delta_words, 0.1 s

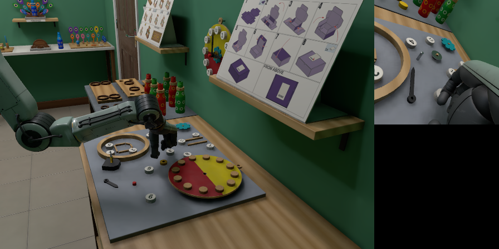R -87 563 967, 0 100 0, 37 0 93, 16, tips 22 32 129, 23 81 130, 8 53 89, -13 48 79. Base. Camera 610, 1 42 91, 100 -2 0

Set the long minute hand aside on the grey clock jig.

R left 19 up 2 away 21 cw 11 close 3t500501500i500497500m500500500r500500499
